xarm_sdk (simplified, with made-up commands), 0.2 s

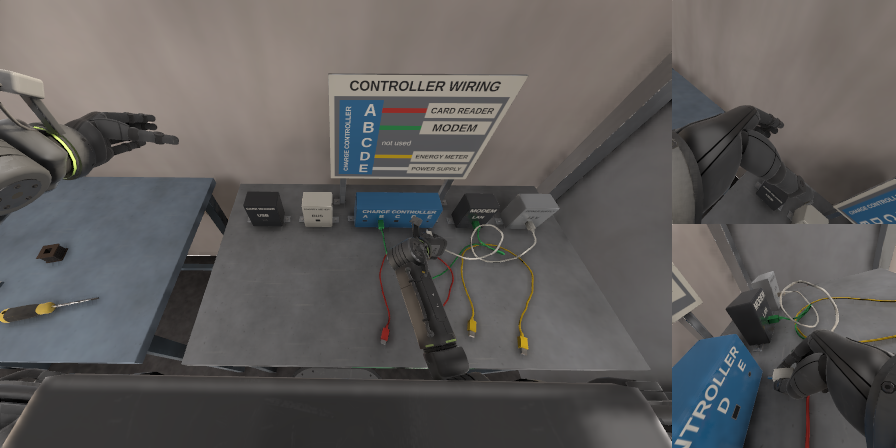R 520 -274 50, 80 -9 -59, -20 -97 -13, 3, tips 8 30 104, 13 52 107, 6 38 52, -8 36 47, -18 35 43. L 467 294 432, 62 -64 -45, -67 -73 11, 81, tips 13 10 103, 18 -89 104, 3 -89 105, -11 -90 102, -24 -88 86. Base. Camera 124 2 664, 57 1 -82, 2 -100 0
right.set_servo_cartesian([520.0, -273.5, 49.7, -167.8, -53.1, -21.5])
right.set_gripper_position(30)
right.move_thumb(8.4, 29.8, 104.4)
right.move_index(12.8, 52.3, 107.1)
right.move_middle(5.8, 38.1, 52.5)
right.move_ring(-8.4, 35.9, 47.2)
right.move_little(-18.2, 34.7, 43.2)
left.set_servo_cartesian([467.4, 293.5, 431.7, 166.1, -62.6, -30.2])
left.set_gripper_position(850)
left.move_thumb(12.6, 10.3, 103.3)
left.move_index(17.8, -89.0, 104.3)
left.move_middle(3.3, -89.5, 105.3)
left.move_ring(-10.6, -90.1, 102.1)
left.move_little(-23.7, -87.9, 85.7)
base.move(0.0, 0.0, 0.0)

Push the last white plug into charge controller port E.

right.set_servo_cartesian([543.0, -282.6, 47.1, -168.0, -53.1, -21.4])
right.set_gripper_position(0)
right.move_thumb(15.4, 56.1, 93.0)
right.move_index(19.3, 20.4, 91.8)
right.move_middle(5.8, 38.1, 52.4)
right.move_ring(-8.6, 36.2, 47.3)
right.move_little(-18.4, 34.4, 43.7)
left.set_servo_cartesian([467.7, 294.2, 431.4, 166.0, -62.6, -30.1])
